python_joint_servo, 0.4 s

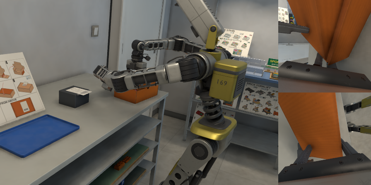R joints 96 13 -95 84 -84 87 -18, 457 -3 112, 1 0 -100, -100 1 -1, 89. L joints 68 21 -72 55 -60 63 15, 566 8 49, -1 -82 -58, 1 58 -82, 13. Torso joints 428. Base. Camera -392 1252 540, 52 -80 -31, -82 -57 10
right.servo_j([1.682, 0.219, -1.659, 1.464, -1.462, 1.521, -0.320])
right.gripper.move(0.089)
left.servo_j([1.180, 0.367, -1.260, 0.957, -1.045, 1.095, 0.256])
left.gripper.move(0.013)
torso.move(0.428)
base.move(0.000, 0.000, 0.000)

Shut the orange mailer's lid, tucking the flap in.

right.servo_j([1.655, 0.225, -1.669, 1.482, -1.456, 1.511, -0.307])
right.gripper.move(0.101)
left.servo_j([1.176, 0.372, -1.260, 0.968, -1.044, 1.090, 0.258])
